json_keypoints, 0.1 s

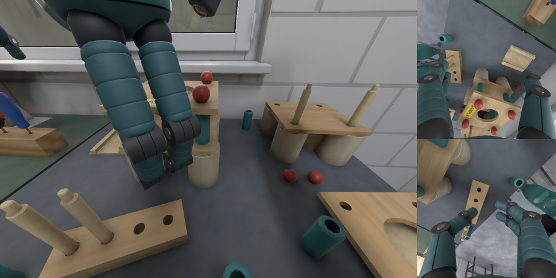R 300 58 220, 0 0 -100, -76 -65 0, 31, tips 0 -25 145, 12 23 146, -12 24 147. L 428 332 294, 0 0 -100, 94 34 0, 126, tips 0 75 146, 12 -74 147, -12 -74 147. Base. Head 0 34. Camera 196 0 304, 83 0 -57, 0 -100 0
{"right": {"points": [299.7, 57.2, 340.4, 319.8, 74.2, 220.5, 280.5, 41.0, 220.3], "thumb": [0.0, -24.8, 145.5], "index": [11.5, 23.3, 146.5], "middle": [-11.5, 24.3, 146.7]}, "left": {"points": [427.9, 332.0, 414.0, 496.8, 357.0, 294.1, 359.6, 306.7, 293.9], "thumb": [0.0, 74.9, 145.5], "index": [11.5, -74.3, 146.8], "middle": [-11.5, -74.2, 146.9]}, "base": [0.0, 0.0, 0.000], "head": [0.003, 0.601]}

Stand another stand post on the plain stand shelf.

{"right": {"points": [300.1, 57.2, 340.3, 320.2, 74.3, 220.4, 280.6, 40.8, 220.2], "thumb": [0.0, -24.9, 145.4], "index": [11.5, 24.1, 146.1], "middle": [-11.5, 24.3, 146.9]}, "left": {"points": [428.3, 332.0, 413.8, 497.1, 356.9, 293.9, 360.0, 306.7, 293.8], "thumb": [0.0, 75.3, 145.9], "index": [11.5, -73.5, 146.9], "middle": [-11.5, -74.1, 147.0]}, "base": [8.7, -0.4, 0.090]}
